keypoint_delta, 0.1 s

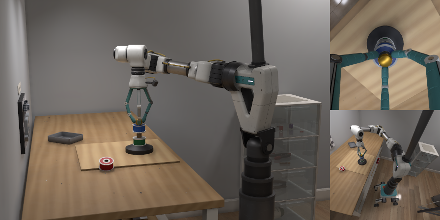R -116 393 1855, 0 100 0, -82 0 -57, 30, tips 0 -21 199, 19 11 200, -19 11 200. Base. Camera 538, 0 18 98, 100 1 0

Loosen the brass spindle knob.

R500500501517500472486501526t500497500i503502500m497501500
